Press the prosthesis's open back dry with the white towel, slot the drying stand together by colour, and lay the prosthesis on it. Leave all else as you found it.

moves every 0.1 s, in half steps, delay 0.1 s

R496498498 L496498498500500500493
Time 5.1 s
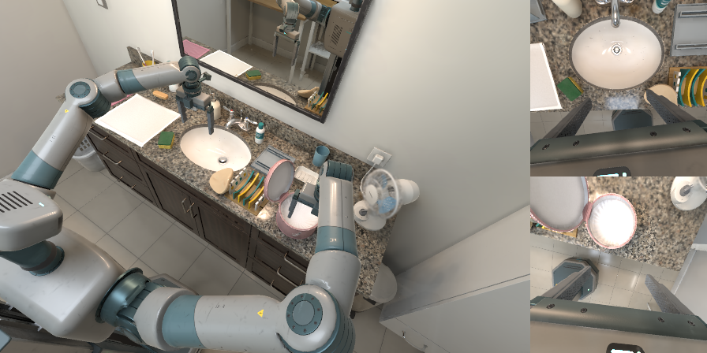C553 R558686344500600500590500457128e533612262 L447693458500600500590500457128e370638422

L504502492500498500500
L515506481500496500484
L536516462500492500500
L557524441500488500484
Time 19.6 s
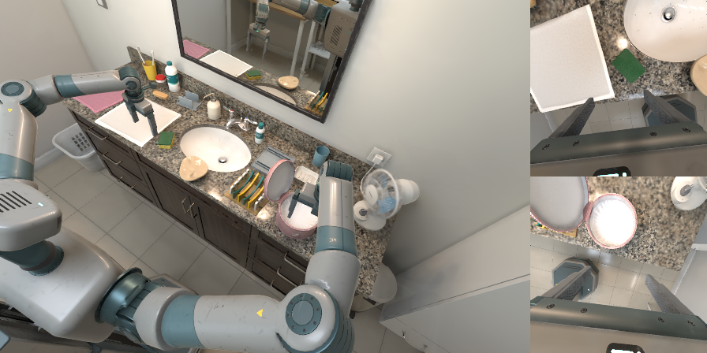C553 R558686344500600500590500457128e534612262 L374715478495600504584506447115e308649424

L376496580496484492500
L379496576496484494504
L397496565496486494500
L420498550498488496500
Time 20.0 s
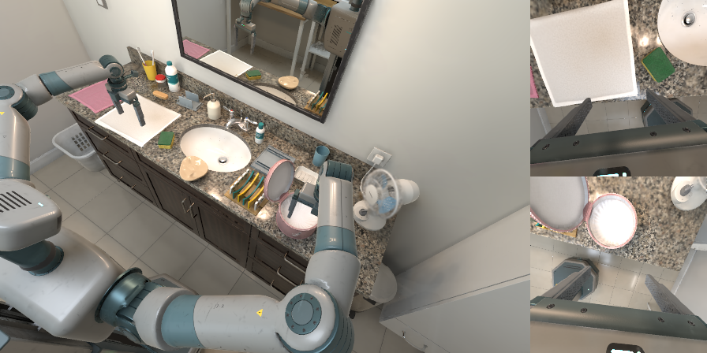C553 R558686344500600500590500457128e533612262 L355714491499600501589501454128e302652423

L451498528
L475498513
hold
hold
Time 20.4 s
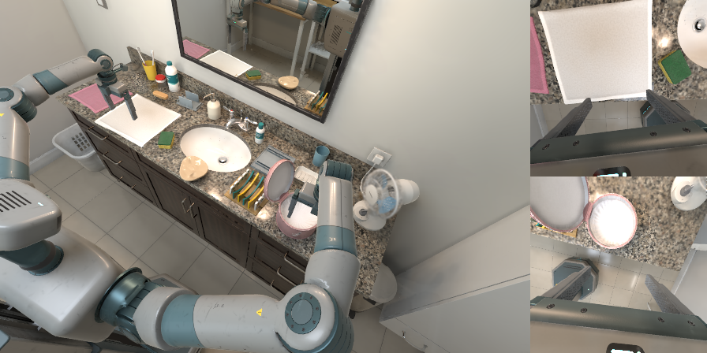C553 R558686344500600500590500457128e533612262 L349714494500600500590500457128e302653423

L500498498
hold
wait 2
L502498498
hold
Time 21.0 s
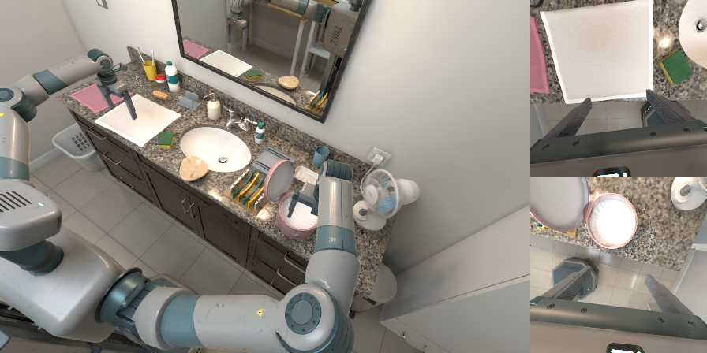C553 R558686344500600500590500457128e533612262 L349714495500600500590500457128e302653423

L502498498
hold
hold
B503502500
B513507500
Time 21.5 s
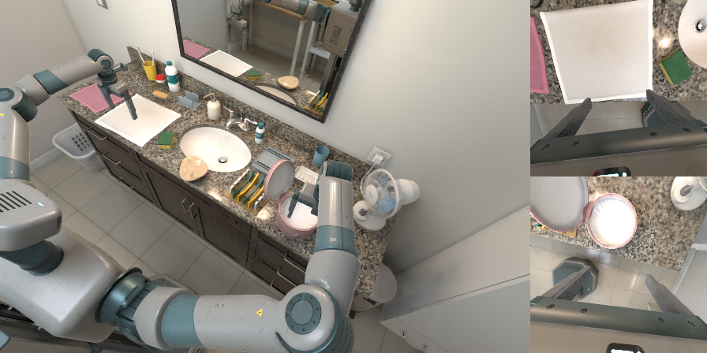C553 R558686344500600500590500457128e533612262 L349714495500600501590500457128e302653424

B527513500
B538519500
B543522500
B542521500
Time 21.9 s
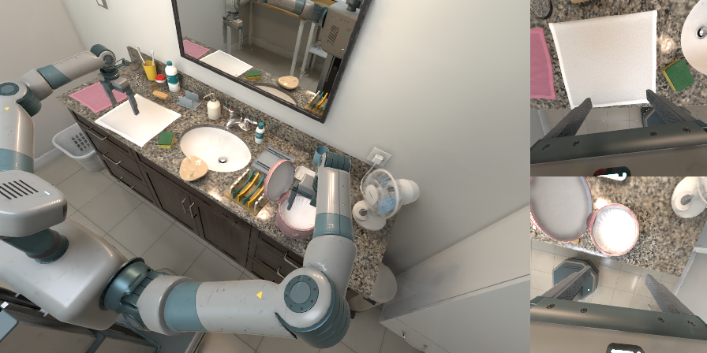C553 R558686358500600500590500457128e533612279 L349714508500600501590500457128e302654440

B535517500
B522511500
B508504499
hold
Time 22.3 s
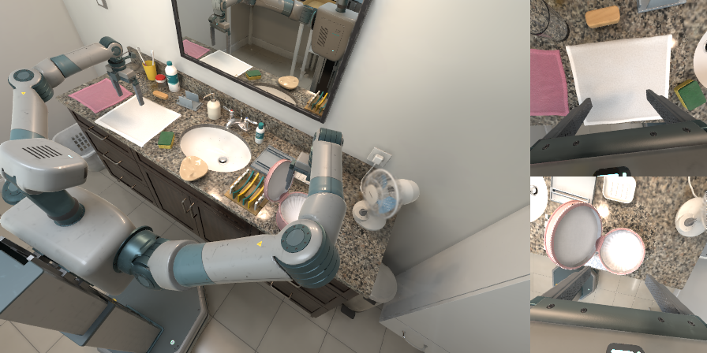C553 R557686373500600499590500457128e533612290 L348715524500600500590500457128e301653452

hold
hold
hold
hold
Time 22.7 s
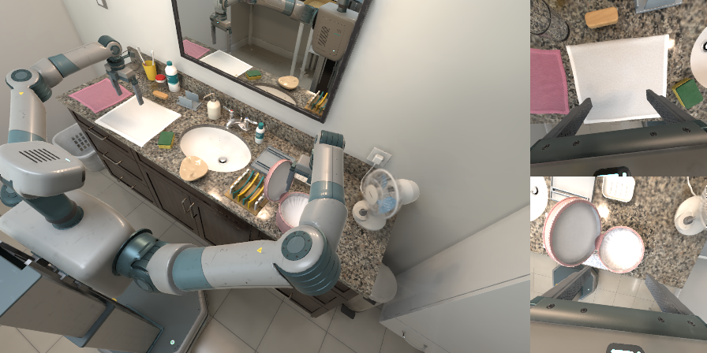C553 R557686371500600500590500457128e533612290 L349714523500600501590500457128e302653451

hold
hold
hold
hold
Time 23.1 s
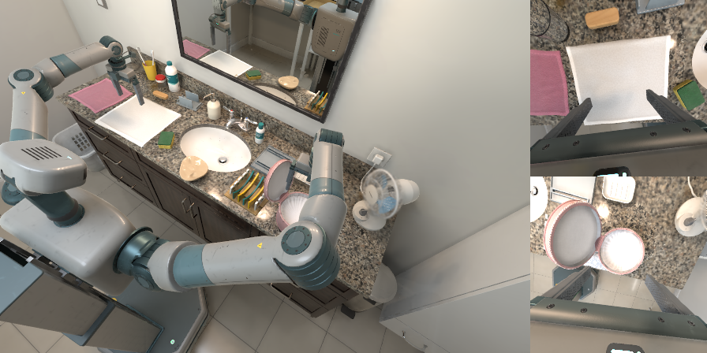C553 R557686372500600500590500457128e533612290 L349714523500600500590500457128e302653451

hold
hold
hold
L500500496
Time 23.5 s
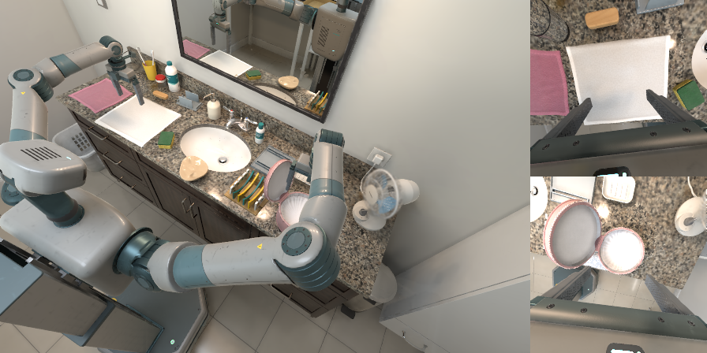C553 R557686372500600500590500457128e533612290 L349714523500600500590500457128e302653452

L500516496
L504538496
L506572496
L510598494
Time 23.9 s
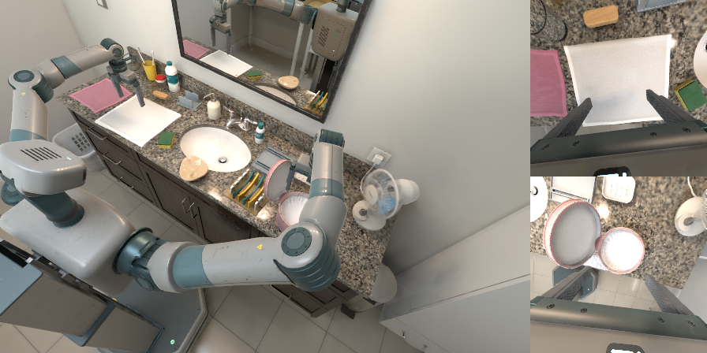C553 R557686372500600500590500457128e533612290 L350722523500600500590500457128e301656452

L510610492e498546508
L510608492e500542506
L506592494
L504574494
